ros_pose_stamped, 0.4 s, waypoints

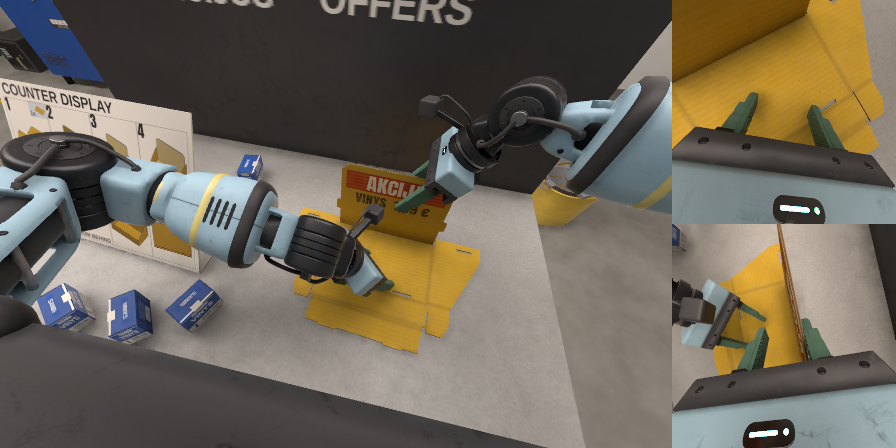R 549 -37 945, 6 51 -86, 99 -11 1, 46. L 462 -6 818, 38 -44 -81, -75 -66 0, 70. Base. Head 12 52. Camera 188 16 1299, 60 13 -79, 21 -98 0
right_pose: {position: {x: 0.5487, y: -0.0371, z: 0.9453}, orientation: {x: -0.717, y: -0.644, z: -0.201, w: 0.176}}
right_gripper: {position: 0.0464}
left_pose: {position: {x: 0.4616, y: -0.0063, z: 0.8184}, orientation: {x: 0.868, y: -0.392, z: 0.277, w: 0.126}}
left_gripper: {position: 0.0698}
base: {forward: 0.0000, left: 0.0000, turn_left: 0.000}
head: {pan: 0.208, tilt: 0.909}

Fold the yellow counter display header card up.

right_pose: {position: {x: 0.5612, y: -0.0394, z: 0.9432}, orientation: {x: -0.711, y: -0.650, z: -0.200, w: 0.177}}
right_gripper: {position: 0.0264}
left_pose: {position: {x: 0.4632, y: -0.0057, z: 0.8125}, orientation: {x: 0.870, y: -0.391, z: 0.275, w: 0.122}}
left_gripper: {position: 0.0700}
base: {forward: 0.0002, left: -0.0001, turn_left: 0.000}
